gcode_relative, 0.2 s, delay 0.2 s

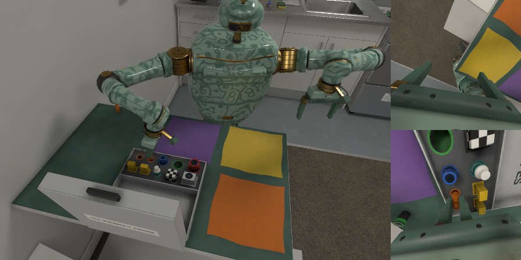R 463 -355 74, -6 -20 -98, 97 -26 -1, 17. L 410 275 208, 0 0 -100, 0 -100 0, 110. Base. Camera 1104 -216 798, -73 4 -69, 4 100 1

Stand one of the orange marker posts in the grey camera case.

T1 G91 G1 X0.6 Y-0.1 Z-4.9 A0.0 B0.0 C0.0 S0.0
